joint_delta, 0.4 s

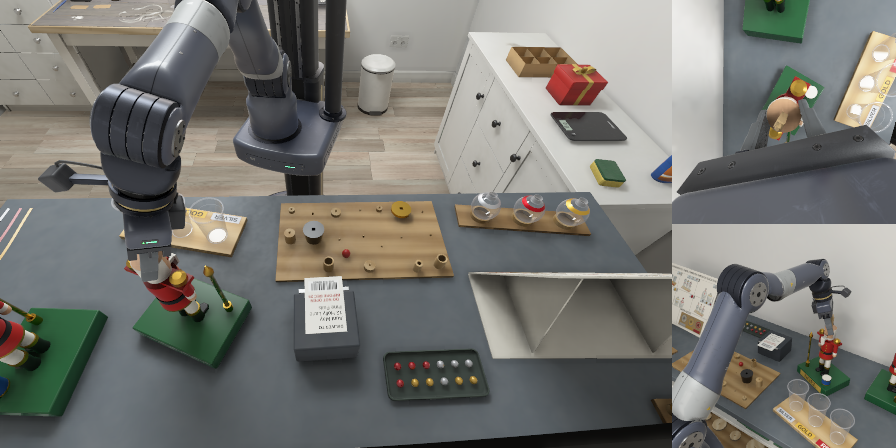R joints -12 44 47 -18 80 65, 665 60 247, 21 -27 -94, -78 -63 1, 43. Torso joints 511. Base. Camera 839 378 667, -59 -13 -79, -25 97 3

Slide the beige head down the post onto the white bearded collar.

R500500502500499501521
